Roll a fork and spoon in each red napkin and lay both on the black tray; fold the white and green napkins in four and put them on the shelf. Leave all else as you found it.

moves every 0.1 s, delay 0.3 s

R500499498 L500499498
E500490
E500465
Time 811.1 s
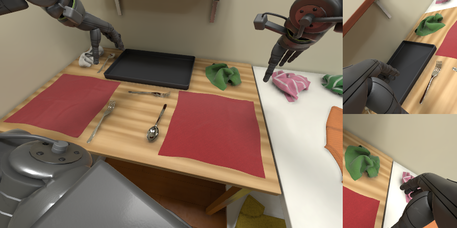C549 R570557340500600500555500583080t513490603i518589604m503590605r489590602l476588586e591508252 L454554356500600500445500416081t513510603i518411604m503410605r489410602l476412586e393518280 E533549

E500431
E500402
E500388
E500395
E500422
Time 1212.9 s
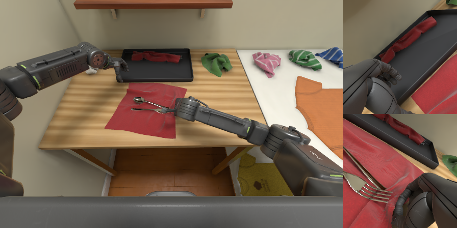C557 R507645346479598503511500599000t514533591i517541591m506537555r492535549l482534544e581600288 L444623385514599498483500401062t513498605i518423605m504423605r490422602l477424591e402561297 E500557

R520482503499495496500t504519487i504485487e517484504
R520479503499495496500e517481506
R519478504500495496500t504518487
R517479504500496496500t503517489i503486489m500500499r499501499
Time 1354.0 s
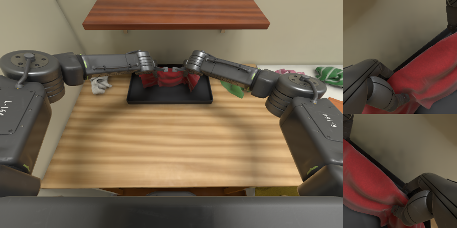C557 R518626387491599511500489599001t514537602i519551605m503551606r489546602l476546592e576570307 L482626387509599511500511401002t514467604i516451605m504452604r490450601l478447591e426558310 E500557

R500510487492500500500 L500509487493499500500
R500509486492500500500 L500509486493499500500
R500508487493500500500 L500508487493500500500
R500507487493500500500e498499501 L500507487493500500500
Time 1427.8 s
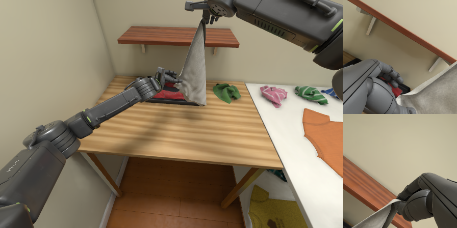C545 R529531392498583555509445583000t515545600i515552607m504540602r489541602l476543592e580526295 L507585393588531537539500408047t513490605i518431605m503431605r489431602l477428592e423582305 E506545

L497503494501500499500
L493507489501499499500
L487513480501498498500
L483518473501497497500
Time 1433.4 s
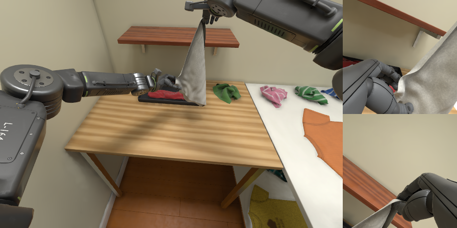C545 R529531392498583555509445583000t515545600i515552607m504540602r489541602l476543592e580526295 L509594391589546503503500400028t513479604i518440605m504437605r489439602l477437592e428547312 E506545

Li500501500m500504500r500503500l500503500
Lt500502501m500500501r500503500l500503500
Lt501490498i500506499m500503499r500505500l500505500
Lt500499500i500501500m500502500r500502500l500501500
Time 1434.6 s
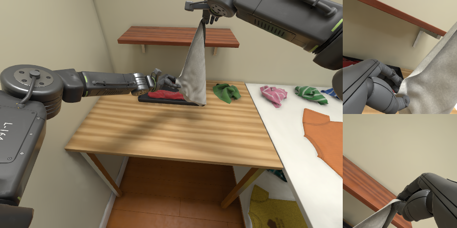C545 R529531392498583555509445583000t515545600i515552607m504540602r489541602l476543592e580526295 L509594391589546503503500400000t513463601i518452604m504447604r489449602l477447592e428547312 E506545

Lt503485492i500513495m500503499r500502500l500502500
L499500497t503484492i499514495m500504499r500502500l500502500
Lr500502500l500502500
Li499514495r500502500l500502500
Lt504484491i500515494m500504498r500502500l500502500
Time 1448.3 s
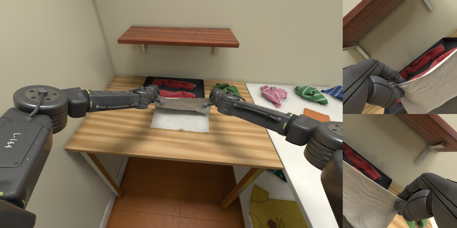C545 R551620392495590543510457590000t515545600i515552607m504540601r489541602l476543592e594571291 L482620399513590541491543410000t512455600i523458604m503452605r489459602l477458592e423560311 E506545

R497516480503500500500 L497516481503500500500
R497517480 L498516482503500500500
R498517481503500500500 L497517483503500500500
R499517482503500500500 L498518483503500499500
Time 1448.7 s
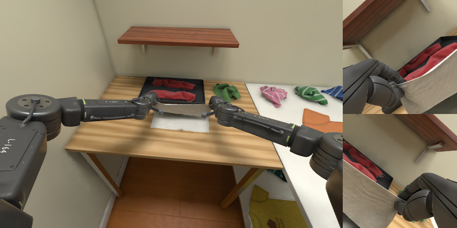C545 R550625385496588547509454588000t515545600i515552607m504540601r489541602l476543592e597576288 L481625392513589545491546412000t512455600i523458604m503452605r489459602l477458592e419565308 E506545

R498519482503500500500e502513493 L498519483503500499500e497514495
R498521483503500499500 L498520484503500499500
R498521484503500499500 L498521485503500500500
R499520486503500500500 L499520487503500500500
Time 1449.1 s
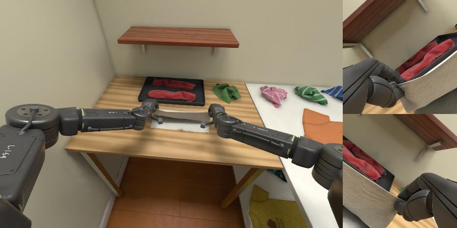C545 R549630380496587549509451587000t515545600i515552607m504540601r489541602l476543592e598580285 L480630388513587547491549413000t512455600i523458604m503452605r489459602l477458592e417569307 E506545

R499518488503500500500 L499518489
R499516491 L499516491502500500500
R499513494502500500500 L499513493502500500500
R499511495502500500500 L500511495503500500500
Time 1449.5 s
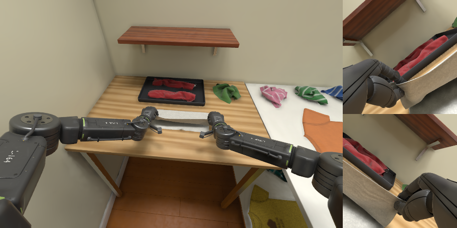C545 R549638374497585553509448585000t515545600i515551607m504540601r489541602l476543592e599586281 L479638382514585551491552415000t512455600i523458604m503452605r489459602l477458592e416575305 E506545

R499509496503500500500 L500510496
R500508496 L499508497502500499500
R500506498 L499506497
R500504498 L500503498501500500500
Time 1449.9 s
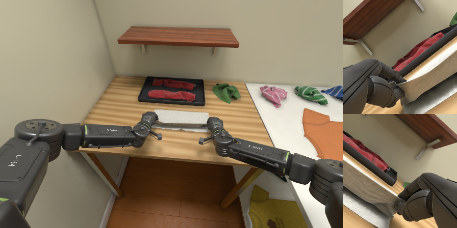C545 R548643372497584555509446583000t515545600i515551607m504540601r489541602l476543592e598590280 L479643380514584553491554416000t512455600i523458604m503452605r489459602l477458592e417579303 E506545

L500501499501500500500
hold
hold
hold
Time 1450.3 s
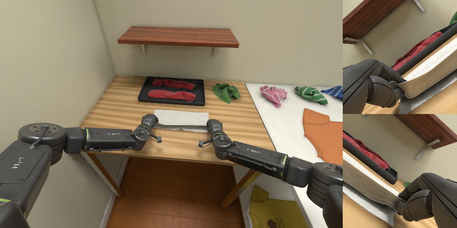C545 R548645372497583556509444583000t515545600i515551607m504540601r489541602l476543592e597591279 L479645380514583554492555417000t512455600i523458604m503452605r489459602l477458592e417581303 E506545

hold
hold
R501499501 L500499501
Le504497503
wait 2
R500499499
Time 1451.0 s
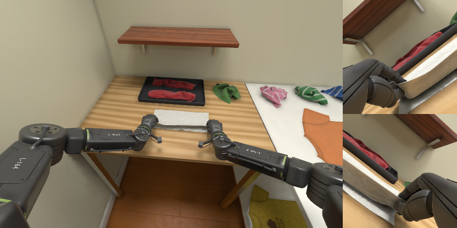C545 R548645372497583556509444583000t515545600i515551607m504540601r489541602l476543592e597591280 L479645380514583554492556417000t512455600i523458604m503452605r489459602l477458592e417581303 E506545

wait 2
Rt501510494i501482493m500501501r500502500l500501500 L500499499499500500500t503490494i494508496m500507497r500499500l500499500
R500498499499500499500t499497501i502490497m499505503r500505500l500504500 L500498499t502502501i494502499m500504499r500495500l499496500
R500497499498500499500t498486504i502497499m499509504r500507500l500506500 L500497499498500501500t501514504i496495501m500499500r500493500l499494500
R500497498497500500500t497485505r500506500 L500497498497500501500t502515505m501501500r500494500l499494500
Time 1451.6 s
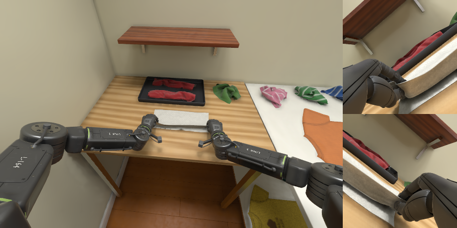C545 R548646372497583556509444583000t515545600i515551606m504540601r489541602l476543592e597591280 L479645380514583554492556417000t512455600i523458604m503452605r489459602l477458592e418580304 E506545

R499497498496500500500t497481504i500500499m500511502r500507500l500507500 L500497498496500501500t504521505i498491500m501497499r500493500l500494500
R499496498496500500500t498491502i500500499m500504501r500503500l500504500 L500497498495500501500i498495500m501500499r500497500
R499496498496500499500t500493500i500505500m500506500r500506500l500507500e501491505 L500496498495500501500t501510501i499493500m500494500r500493500l500493500
R500496498495500500500t500501499i500502500m500500499r500502500l500502500 L500496498495500501500t499500500i500499500m500498500r500498500l500496500
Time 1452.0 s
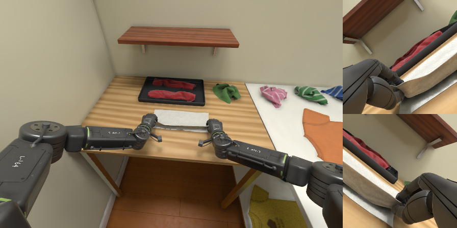C545 R549645372497584554509446584003t513533604i517549606m503548605r489548602l476549592e597590280 L479645380514584552491553416000t511465603i519453605m503452606r489453602l476452592e417579304 E506545

R500497498495500500500t500496499i500507500m500505499r500506500l501506500 L499497498495499501500t499502499i500495500m500494500r500494500l500493500
R500496498495500500500t500499500i500502500m500501500r500502500l501501500 L499497498495499501500t500499499i500499500m500498500r500498500l500498500
R499497497495500500500t500495500i500506500m500506500r500506500l500506500 L499498497495500501500t500504500i500495500m500494500r500494500l500495500
R499497497495500500500t500498500i500502500m500502500r500502500l500502500 L500498496496500501500t500502500i500498500m500498500r500498500l500498500
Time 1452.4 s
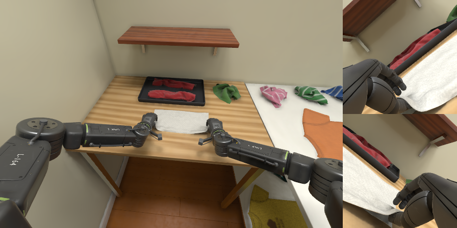C545 R548644372498587549509451587014t512526605i517552605m503553605r489553602l476555592e598587282 L479644380513587547491548413016t513476605i517447605m504447605r489447602l476445592e417576305 E506545

R499498495495500500500t500495500i500505500m500505500r500505500l500505500 L499499495496500501500t500505500i500495500m500495500r500495500l500495500
R499499493495500500500t500498500i500502500m500501500r500501500l500502500 L499499493496500501500t500502500i500498500m500499500r500499500l500498500
R499500489496500500500t500496500i500504500m500503500r500504500l500504500 L499499490495500501500t500504500i500496500m500496500r500496500l500496500
R499500487496500501500t500498500i500501500r500502500l500502500 L499499487495500501500t500502500i500499500m500499500r500498500l500499500
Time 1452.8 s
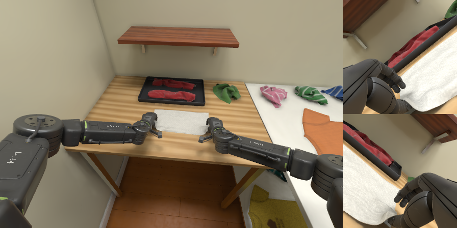C545 R548643371497589545509456589022t512522604i517557605m503557605r489558602l477559592e598585282 L479644379511590542491544410023t513478605i517443605m504443605r489442602l477441592e417575305 E506545

R499500485495500501500t501496500i500503500m500504500r500503500l500503500 L499500485495500500500t500504500i500497500m500497500r500497500l500497500
R499499485495500501500t501498500m500502500 L498499485495500500500t500502500
R500496484494499500500t500496500i500504500m500504500r500504500l500504500 L498496484494501500500t500504500i500496500m500496500r500496500l500496500e494489500
R501492484493497500500t500498500i500502500m500502500r500502500l500502500 L497492484493503501500t500502500i500498500m500498500r500498500l500498500
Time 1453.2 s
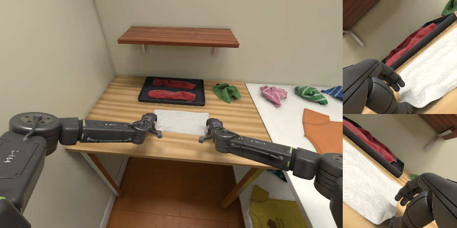C545 R548644367497592539509461592029t512518604i518560605m503560605r489561602l477563592e600584281 L479644375510592537490538408030t512482604i517440605m504440605r489439602l477437592e415573305 E506545

R503486483492494500500t500495500i500504500m500504500r500505500l500505500e514480497 L497486482493506501500t500505500i500496500m500495500r500495500l500496500
R504481482492491501500t500498500i500502500m500502500r500502500l500502500e517475495 L497480482492509501500t500502500i500499500m500498500r500499500l500499500
R507477483492489500500t500495500i500505500m500505500r500505500l500505500 L496476482492511502500t500505500i500495500m500495500r500495500l500495500
R507475483492488500500t500498500i500502500m500502500r500501500l500501500 L496475483492512502500t500502500i500498500m500499500r500499500l500498500
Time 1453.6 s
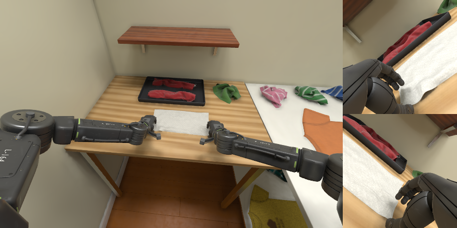C545 R548642362496595532507468595036t513515604i518564605m503564605r489564602l477566592e604580280 L478642370511595530488531406036t512485604i517436605m504436605r489436602l477434592e412568304 E506545

R506477486492490500500t500496500i500504500m500504500r500504500l500504500 L497478485493510502500t500505500i500495500m500496500r500496500l500496500
R505481488494492500500t500497500 L497481488494508501500r500497500
R503488493496495500500 L499488492496505501500l500498500
hold
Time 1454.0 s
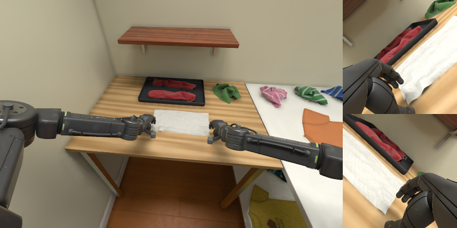C545 R550635356492597522495477597044t512511604i518568605m503568605r489568602l477570592e610571277 L477635364512597520476522406044t512489604i517432605m504432605r489432602l477430592e406559303 E506545

L500498498499501500500
L500499499
hold
R500499498
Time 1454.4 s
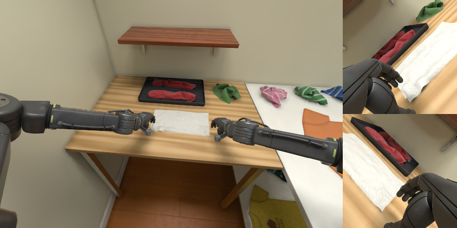C544 R551631354491598518489482598049t512508604i518570605m503570605r489571602l477573592e612568277 L476631361512598515470518406050t512492604i517429605m504430605r489429602l477427592e405556302 E506545

R502499497500499500500 L502499496500503500500
R504498496 L504499493499506501500
R506496495499498500500 L507499489499510501500
R507495494 L510500486499512502500
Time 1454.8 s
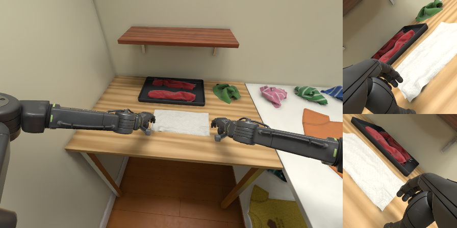C545 R551631354491598517489482598049t512508604i518570605m503570605r489571602l477573592e612568276 L476631361512598514469517406050t512492604i517429605m504430605r489429602l477427592e405555302 E506545

R508494493499498501500 L512500483499515502500
R509494492499498501500 L513500482498517502500
R511494491498497501500 L514499481498518502500
R511494490498497501500 L515500479498519502500
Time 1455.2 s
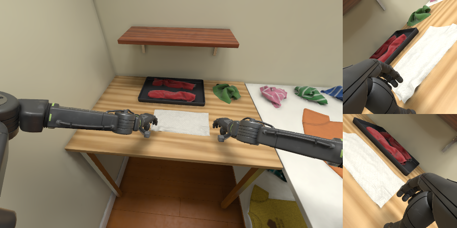C545 R553630352491598516487483598049t512508604i518570605m503570605r489571602l477573592e614566274 L479631357512599511456515411050t512492604i517429605m504430605r489429602l477427592e405554302 E506545

R512493490498497501500 L516499478498521502500
R513492490498497501500 L517499477498522503500m500499500r500499500l500499500
R513492490498497501500 L518499476499522503500
R513492489498497501500 L518499476499522503500
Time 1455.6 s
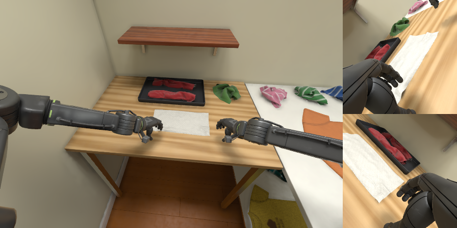C545 R557628349489598514484485598049t512508604i518570605m503570605r489571602l477573592e617564270 L485631350511599507437512423050t512492604i517429605m504430605r489429602l477427592e407550303 E506545

R513492489498496501500 L518499475499523503500
R513493489 L517499477499522503500
R509495493499497500500 L512500483499516503500e520486507
R504497496499499500500e501494498 L506500491e505500502
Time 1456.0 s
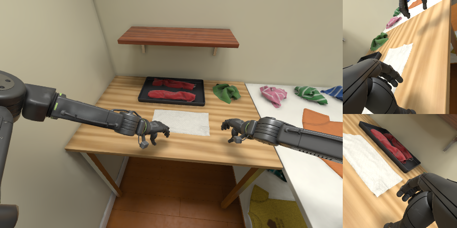C545 R562625345487599511480487597049t512508604i518570605m503570605r489571602l477573592e621561265 L491631342509600502418509443051t512492604i517429605m504429605r489428602l477426592e414543306 E506545

Re499495502 Le494513499
Le485519496
L499500499500500499500e481526494
Le481532493
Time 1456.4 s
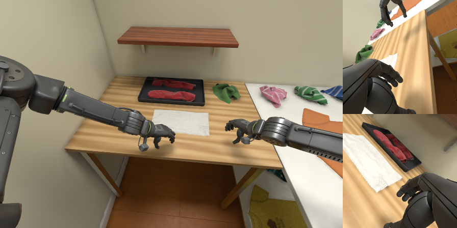C544 R564624344487599509478488597049t512508604i518570605m503570605r489571602l477573592e622559264 L494631338506600501411506455051t512492604i517429605m504429605r489428602l477426592e416541308 E506545

Re499500502 Le480537491
L499499498e482541489
Le483543487
R501499498 L500499497500502500500i500499500e488540488
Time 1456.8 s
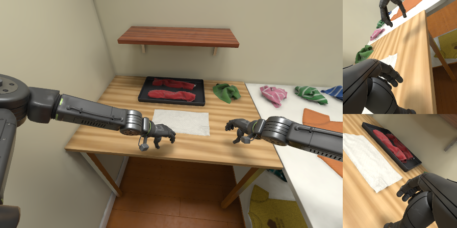C544 R564624344487599509479488597049t512508604i518570605m503570605r489571602l477573592e622558264 L494631338507600501411506455051t512492604i517429605m504429605r489428602l477426592e410551305 E506545

R505497495499498500500 L505500490500509501500e497529494
R509495492 L512500483500515502500
R511493491499497501500 L516500478501519503500
R511493490499497501500 L517500478501520503500
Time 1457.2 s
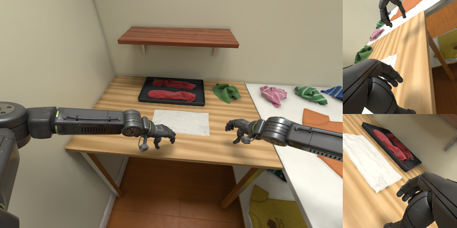C545 R565624343487599509478488597049t512508604i518570605m503570605r489571602l477573592e622558263 L495631337506600500409506458051t512492604i517429605m504429605r489428602l477426592e405564301 E506545

R511493491498497501500 L515499479501519503500
R510494492498497501500 L513499481500518502500
R508495493 L511499483500515502500
R507495493499498500500 L510500485500513502500
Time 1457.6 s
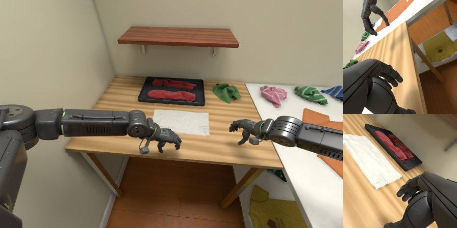C544 R568622340485599507475490596049t512508604i518570605m503570605r489571602l477573592e624556259 L500631330503600500402502480051t512492604i517429605m504429605r489428602l477426592e409565304 E506545

R506496494499499500500 L509500487500511501500
R504497495499499500500 L507500490500509501500
R502498497 L503500494
hold
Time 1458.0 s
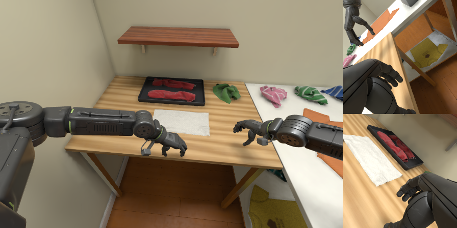C544 R571620338485599505472491596049t512508604i518570605m503570605r489571602l477573592e626554256 L504631325500600500400500497051t512492604i517429605m504429605r489428602l477426592e413565306 E506545

hold
hold
hold
hold
R498499499
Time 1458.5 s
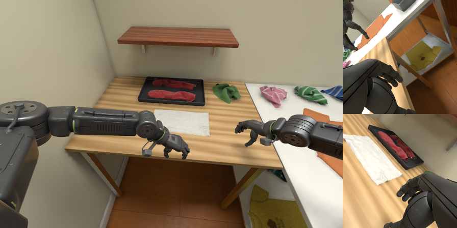C544 R572620338485599504472492596049t512508604i518570605m503570605r489571602l477573592e626554255 L505631323500600500400500501051t512492604i517429605m504429605r489428602l477426592e414565306 E506545

hold
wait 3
B503500500
B510500500
B519500500
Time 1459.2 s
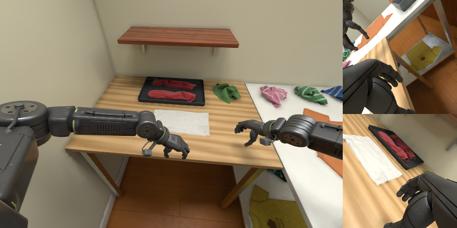C544 R572620338485599504472492596049t512508604i518570605m503570605r489571602l477573592e626554255 L505631323500600500400500501051t512492604i517429605m504429605r489428602l477426592e414565306 E506545

B528500500
B537500500
B544500501
B549500501
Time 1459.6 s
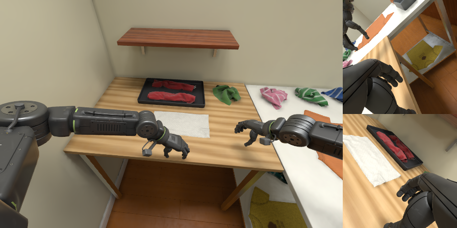C544 R572620339485599505472491596049t512508604i518570605m503570605r489571602l477573592e626554256 L505631324500600500400500501051t512492604i517429605m504429605r489428602l477426592e414565307 E506545

B553500500
B556500500
B557500500
B556500501
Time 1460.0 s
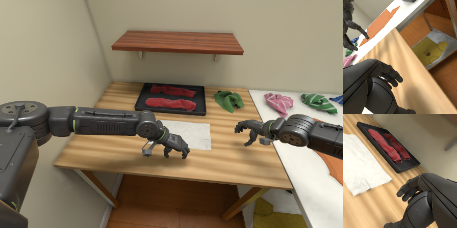C544 R572620338485599504472492596049t512508604i518570605m503570605r489571602l477573592e625554253 L505631324500600500400500501051t512492604i517429605m504429605r489428602l477426592e414565304 E506545

B554500501
B550500501
B545500500
B538500500
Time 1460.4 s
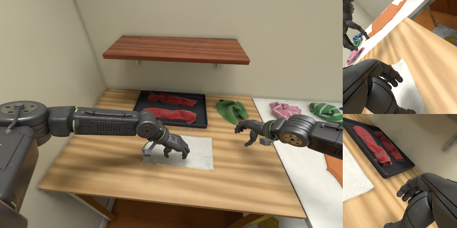C545 R572620338485599504472492596049t512508604i518570605m503570605r489571602l477573592e626554255 L505631323500600500400500501051t512492604i517429605m504429605r489428602l477426592e414565306 E506545

B531500500
B522500500
B513500500
hold
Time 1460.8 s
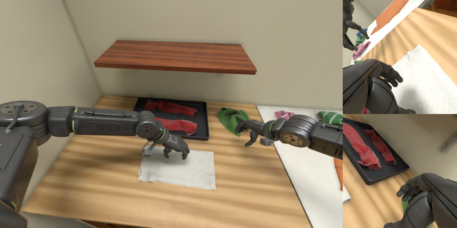C545 R572620337485599504472492596049t512508604i518570605m503570605r489571602l477573592e626554254 L505631323500600500400500501051t512492604i517429605m504429605r489428602l477426592e413565305 E506545

hold
hold
hold
hold
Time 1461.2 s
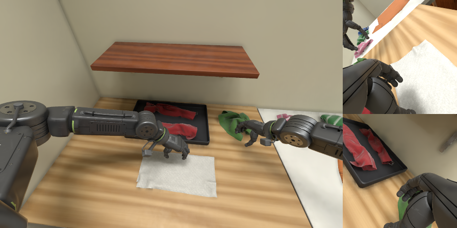C545 R572620337485599504472491596049t512508604i518570605m503570605r489571602l477573592e626554254 L505631323500600500400500501051t512492604i517429605m504429605r489428602l477426592e413565306 E506545

L500500500
hold
hold
hold
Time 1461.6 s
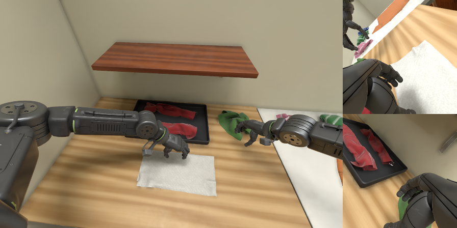C545 R572620338485599504472492596049t512508604i518570605m503570605r489571602l477573592e626554255 L505631323500600500400500501051t512492604i517429605m504429605r489428602l477426592e414565306 E506545

hold
hold
L501504496500502500500
L502510492500504499500
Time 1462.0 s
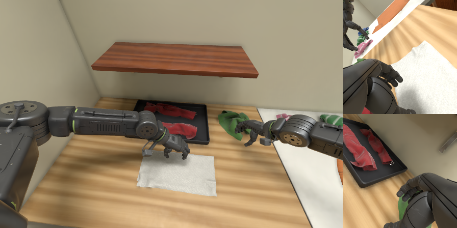C544 R572620338485599504472491596049t512508604i518570605m503570605r489571602l477573592e626554255 L505631323500600500400500501051t512492604i517429605m504429605r489428602l477426592e414565307 E506545

L504516488500506499500
L504518487500507499500
L504519488500507499500
L503518490500505499500
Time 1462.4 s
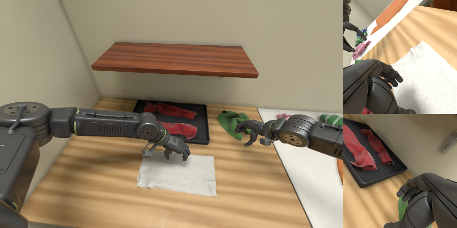C544 R572620338485599504472492596049t512508604i518570605m503570605r489571602l477573592e626554255 L506633322500600500400500504051t512492604i517429605m504429605r489428602l477426592e414566307 E506545

L501516494
L500513497
L499511498
L499509499
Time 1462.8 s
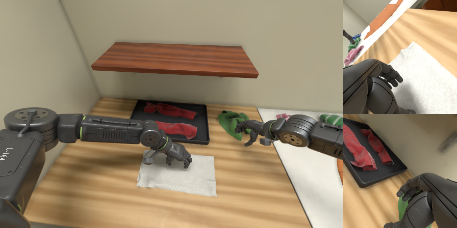C544 R572620338485599504472492596049t512508604i518570605m503570605r489571602l477573592e626554255 L507640318501600499401501512051t512492604i517429605m504429605r489428602l477426592e416570306 E506545

L499508499
L500508499
L500507499
L499505499
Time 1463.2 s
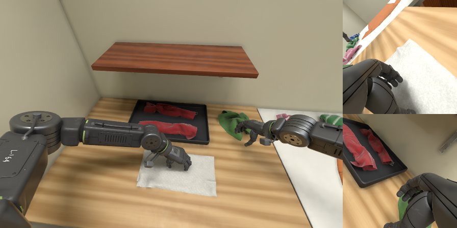C544 R572620338485599504472492596049t512508604i518570605m503570605r489571602l477573592e626554255 L507644318501600499401501512051t512492604i517429605m504429605r489428602l477426592e417573306 E506545

L499502499
hold
hold
L499500499
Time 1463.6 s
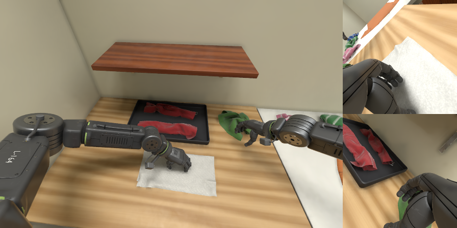C544 R572620338485599504472492596049t512508604i518570605m503570605r489571602l477573592e626554255 L507647318501600499401501512051t512492604i517429605m504429605r489428602l477426592e417575306 E506545

L499502499
L500505499
L500505498
L500505498
L499504498
L499503499500501500500m500499500
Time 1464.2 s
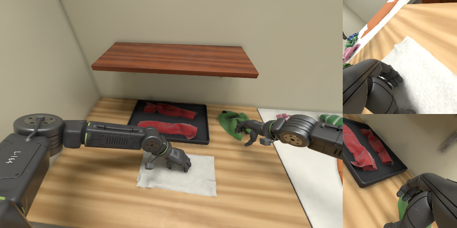C544 R572620338485599504472491596049t512508604i518570605m503570605r489571602l477573592e626554255 L507647318501600500401501512052t512493604i517429605m504429605r489428602l477426592e418575306 E506545

Lt501499500
Lm500498500
hold
hold
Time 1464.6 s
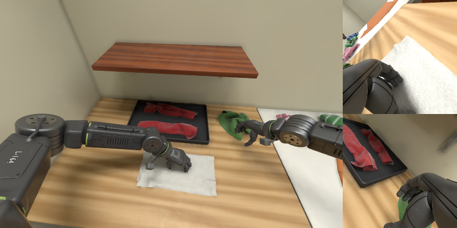C544 R572620338485599504472491596049t512508604i518570605m503570605r489571602l477573592e626554256 L507647318501600500401501512052t512493604i517429605m503429605r489428602l477426592e418575306 E506545

Lt500498501i500501500m500500501r500501500
L498503499m500501501
L497502499t500497500r500504500l500504500
Lt501486499i500506500m500503500r500505500l500506500
L496503499t501475496i500512499m500506499
L496502499t502468492i500516497m500510498r500504500l500503499
L496502498t502473492i500516497m500511498r500506500l500505500
